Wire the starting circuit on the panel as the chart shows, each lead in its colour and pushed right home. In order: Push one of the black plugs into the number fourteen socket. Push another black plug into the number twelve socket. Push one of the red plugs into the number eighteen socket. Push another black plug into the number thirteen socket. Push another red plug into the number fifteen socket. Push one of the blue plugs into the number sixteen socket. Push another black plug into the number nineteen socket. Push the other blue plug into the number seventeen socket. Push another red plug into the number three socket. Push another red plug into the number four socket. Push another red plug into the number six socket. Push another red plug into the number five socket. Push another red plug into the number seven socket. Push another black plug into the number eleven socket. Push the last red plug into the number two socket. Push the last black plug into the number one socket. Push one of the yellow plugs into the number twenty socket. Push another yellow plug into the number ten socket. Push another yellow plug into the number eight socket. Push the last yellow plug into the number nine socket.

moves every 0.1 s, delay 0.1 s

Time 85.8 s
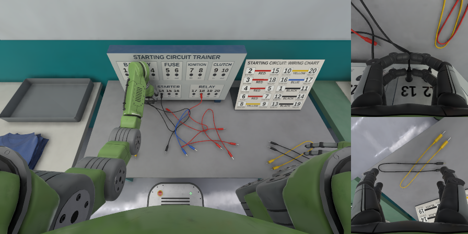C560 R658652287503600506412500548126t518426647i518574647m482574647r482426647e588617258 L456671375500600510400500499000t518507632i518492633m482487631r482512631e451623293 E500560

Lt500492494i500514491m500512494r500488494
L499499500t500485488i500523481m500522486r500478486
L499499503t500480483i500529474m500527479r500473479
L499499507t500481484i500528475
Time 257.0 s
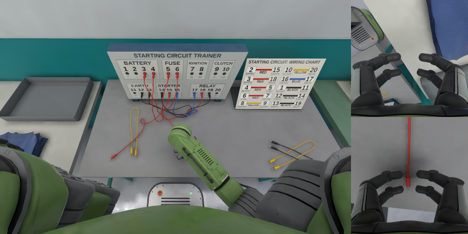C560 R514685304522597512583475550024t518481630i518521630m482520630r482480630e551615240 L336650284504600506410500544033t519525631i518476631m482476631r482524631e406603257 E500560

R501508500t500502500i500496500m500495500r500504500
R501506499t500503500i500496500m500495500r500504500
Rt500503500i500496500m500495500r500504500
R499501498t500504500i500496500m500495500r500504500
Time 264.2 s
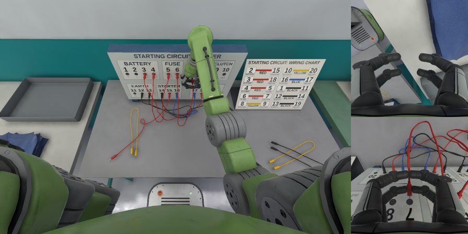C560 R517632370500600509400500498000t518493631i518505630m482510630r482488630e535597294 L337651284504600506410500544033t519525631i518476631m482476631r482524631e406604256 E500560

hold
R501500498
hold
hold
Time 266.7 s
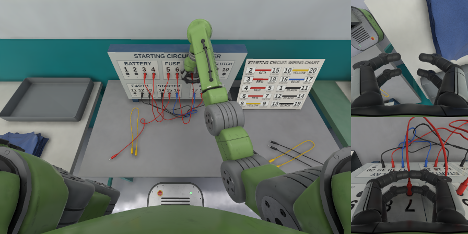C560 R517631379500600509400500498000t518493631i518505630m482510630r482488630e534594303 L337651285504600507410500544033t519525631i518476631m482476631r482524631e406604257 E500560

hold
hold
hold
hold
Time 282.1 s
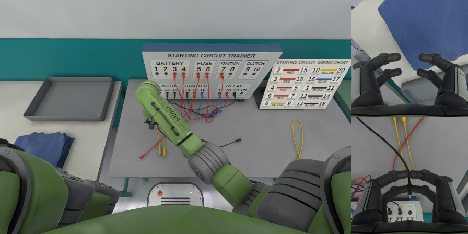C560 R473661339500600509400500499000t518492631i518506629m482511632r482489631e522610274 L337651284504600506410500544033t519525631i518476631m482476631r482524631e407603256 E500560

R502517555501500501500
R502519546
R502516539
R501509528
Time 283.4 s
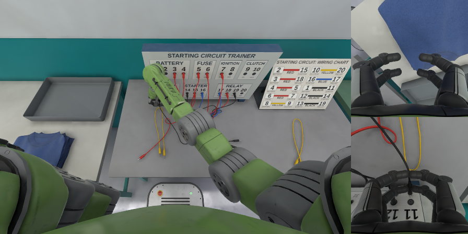C560 R473670370500600510400500499000t518492632i518506629m482511632r482490632e514601298 L337651284504600506410501544033t519525631i518476631m482476631r482524631e407603256 E500560

hold
R501496501i500475480e498490504
R500494504e497488507
R500495506e496489508
R501499505t500519484e497496508 Le499500501
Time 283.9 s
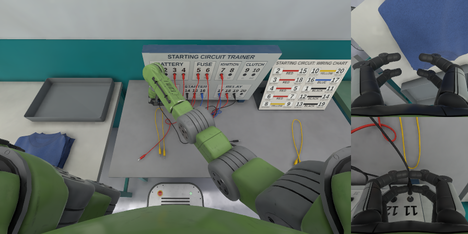C560 R473670371500600510400500499000t518492632i518506629m482511632r482490632e513600299 L337652284504600506410500544033t519525631i518476631m482476631r482524631e407603256 E500560

R501498508
R501498508
R501498505
hold
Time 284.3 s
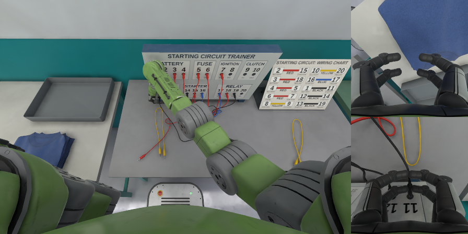C560 R473669374500600509400500499000t518492632i518506629m482511632r482490631e512597302 L337651284504600506410500544033t519525631i518476631m482476631r482524631e407603256 E500560

hold
hold
R501498502
R501498506
R501498509
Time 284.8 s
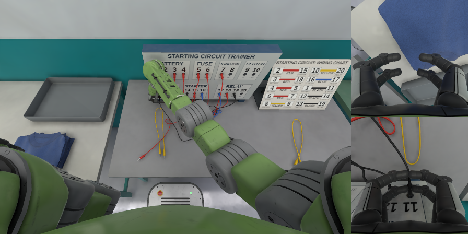C560 R473669375500600510400500499000t518492632i518506629m482511632r482490632e512597303 L337651284504600506410500544033t519525631i518476631m482476631r482524631e407603256 E500560

R501498510
R501498510
R501498508
hold
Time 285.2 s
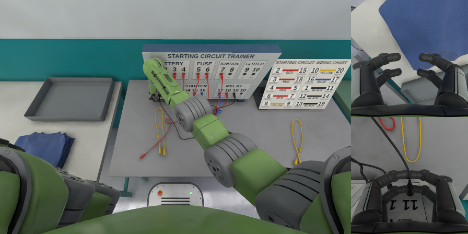C560 R473669378500600509400500499000t518492632i518506629m482511632r482489631e511594307 L337651285504600507410500544033t519525631i518476631m482476631r482524631e407603257 E500560

hold
R501499502m500470476
R502498499t500513489i500482487m500477483r500523484
R501499498t500501495i500497496m500492493r500508493
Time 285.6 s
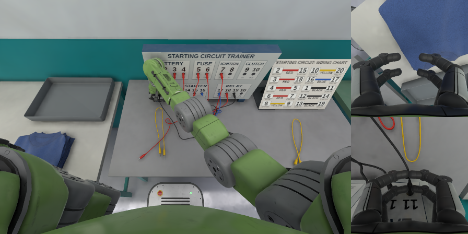C560 R473669378500600510400500499000t518492632i518506629m482511632r482490632e511594307 L337651284504600507410500544033t519525631i518476631m482476631r482524631e407603257 E500560

R501498497t500493498i500509501m500503498r500496498
R501491490t500492499i500511502m500505499r500494499
R501484481500499500500t500492501i500512503m500506500r500493500
R501479467500496500500t500497501i500506502r500496501
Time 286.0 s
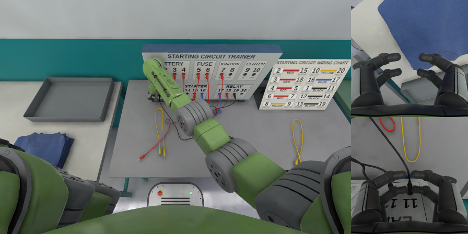C560 R473667375499599510400500499012t518485630i518513630m482514630r482486630e512596303 L337652284504600506410501544033t519525631i518476631m482476631r482524631e407603255 E500560

R501478456499491500500i500502500m500501500
R500483449499480499500
R498490448499469499500i500499500 L501499499
R493495450498463499500r500501500
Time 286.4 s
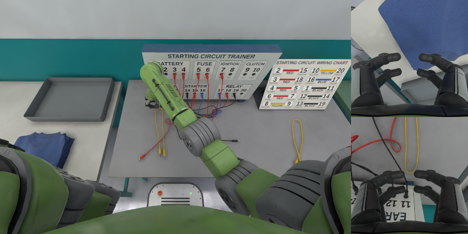C560 R472660358498599510402500480017t518484631i518516630m482516631r482483631e517602290 L337651284504600506410501544033t519525631i518476631m482476631r482524631e407603256 E500560

R488497455498461499500t500497500i500503500m500503500r500498500
R483499461498461499500t500492500i500508500m500509500r500492500
R480501465498461500500i500508500m500508500
R478501467499461500500
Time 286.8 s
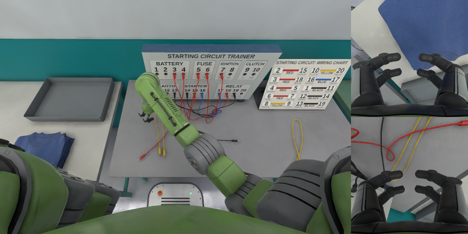C560 R467659341494600507426501432026t518479631i518520631m482521631r482480631e519607278 L337652284504600506410501544033t519525631i518476631m482476631r482524631e406603256 E500560

R477501468499462500500
R477502469499462499500
R476502471499462499500
R475502470499462500500
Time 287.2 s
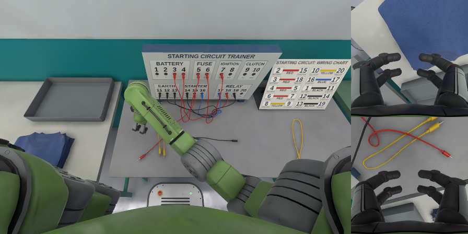C560 R457660328493600502473500404033t518476630i518524631m482524631r482476631e517609274 L337652284504600506410500544033t519525631i518476631m482476631r482524631e407603256 E500560

R475502470500462500500
R474501468500462500500
R473502466500462500500
R471502464500464500500
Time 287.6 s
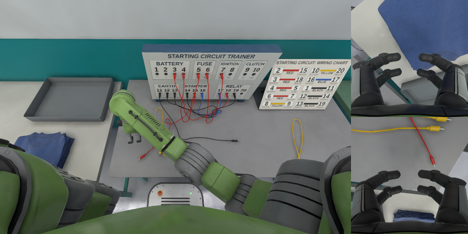C560 R446660316493600498526500404033t518476631i518524631m482524631r482476631e512610271 L337652284504600506410500544033t519525631i518476631m482476631r482524631e407603256 E500560

R471502464500467500500
R475502469500477500500
R481502476500487500500
R490500487500495501500
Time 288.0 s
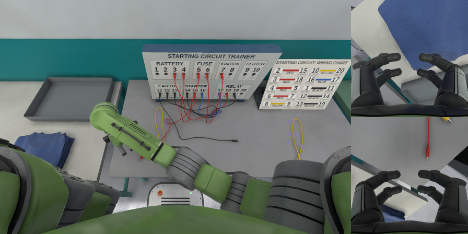C560 R435662303495600496562500422033t518476631i518524631m482524631r482476631e506610268 L337652284504600506410500544033t519525631i518476631m482476631r482524631e407603256 E500560

R498499495
R501499499499500501500
hold
R501499499500500500500
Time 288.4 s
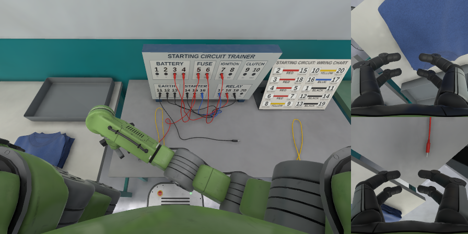C560 R433662300495600495564500423033t518476631i518524631m482524631r482476631e504610267 L337651284504600506410500544033t519525631i518476631m482476631r482524631e407603256 E500560

B500499500
B501491500
B502475500
B502460499
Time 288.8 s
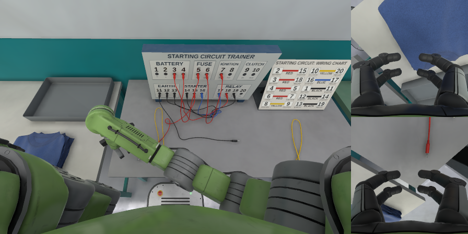C560 R435662301496600495564499423033t518476631i518524631m482524631r482476631e505610267 L338652284504600506410501544033t519525631i518476631m482476631r482524631e408603256 E500560

B503451499
B503451499
B503459499
B501476499
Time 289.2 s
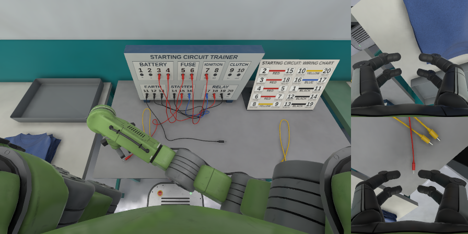C560 R433661300494600495564500423033t518476631i518524631m482524631r482476631e501610266 L337650284503600506410500544033t519525631i518476631m482476631r482524631e403603256 E500560

hold
hold
hold
hold
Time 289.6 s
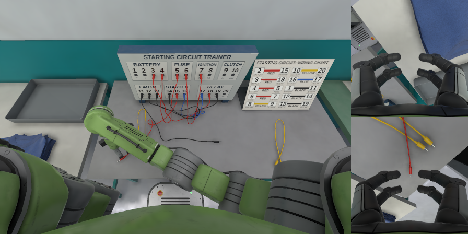C560 R433662300495600495564500423033t518476631i518524631m482524631r482476631e504609267 L336652284504600506410501544033t519525631i518476631m482476631r482524631e407603256 E500560

hold
hold
hold
hold
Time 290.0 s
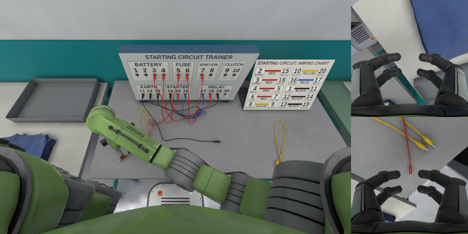C560 R434662300495600495564500423033t518476631i518524631m482524631r482476631e504610267 L337651284503600506410500544033t519525631i518476631m482476631r482524631e406603256 E500560

hold
hold
R500511497
R501523496500499500500
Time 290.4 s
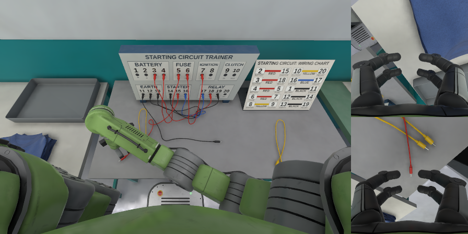C560 R434662300495600495564500423033t518476631i518524631m482524631r482476631e505609267 L337652284504600506410501544033t519525631i518476631m482476631r482524631e407603256 E500560

R500534494
R498536494500498501500
R497531495
R497521497
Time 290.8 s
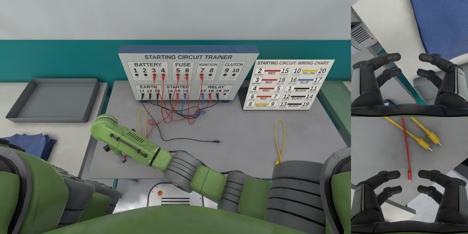C560 R432676298495600495566499425033t518476631i518524631m482524631r482476631e503614266 L337651284504600506410500544033t519525631i518476631m482476631r482524631e407603256 E500560

R499510498
hold
hold
hold
